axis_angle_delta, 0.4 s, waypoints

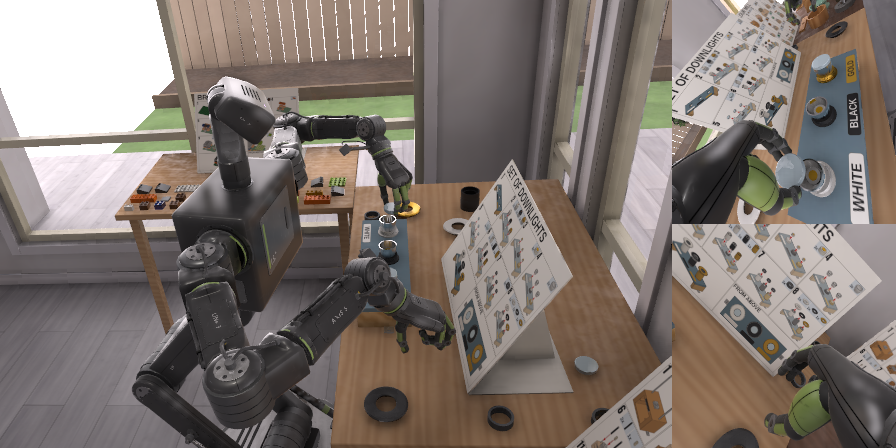R 443 -158 960, -1 -1 -100, 90 43 -1, 53, tips 15 13 125, 24 81 126, 6 81 126, -10 40 66, -21 39 60. L 285 356 966, 1 1 -100, -74 67 0, 40, tips 15 -17 124, 24 -73 126, 6 -72 125, -10 -42 56, -22 -42 51. Base. Camera 567 -977 1752, -27 81 -52, 96 27 -8

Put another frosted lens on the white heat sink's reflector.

right position: 0.1 0.1 0.0; rotation: 0.10 0.26 0.96 0.6; gripper: 5.3; thumb: 0.0 0.0 0.0; index: 0.0 0.1 0.0; middle: 0.0 0.0 0.0; ring: 0.0 0.0 0.0; little: 0.0 0.0 0.0
left position: -1.3 -0.8 -1.3; rotation: -0.21 0.76 -0.61 0.7; gripper: 2.6; thumb: 0.1 -1.4 -0.2; index: -0.1 0.8 -0.1; middle: 0.0 0.6 -0.1; ring: 0.1 0.1 0.0; little: 0.1 0.1 0.0
base: 0.0 0.0 0.0
